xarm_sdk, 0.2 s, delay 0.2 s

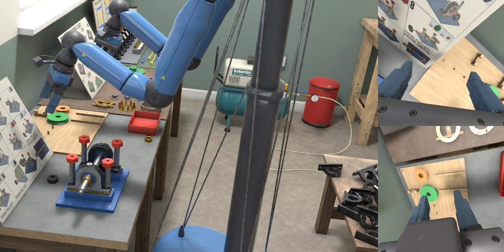R 535 -134 225, 27 5 -96, -95 -14 -28, 44. L 567 228 181, 35 15 -92, 63 -77 11, 94. Base. Camera -222 1614 832, 19 -89 -41, -96 -25 9
right.set_servo_cartesian([535.2, -134.1, 224.6, -163.9, 0.3, -81.5])
right.set_gripper_position(396)
left.set_servo_cartesian([567.1, 227.6, 181.5, 172.9, -21.3, 41.6])
left.set_gripper_position(850)
base.move(0.0, 0.0, 0.0)

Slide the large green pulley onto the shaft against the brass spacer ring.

right.set_servo_cartesian([535.1, -134.1, 224.7, -163.9, 0.4, -81.5])
left.set_servo_cartesian([624.7, 120.4, 153.1, 174.6, -34.4, 22.1])
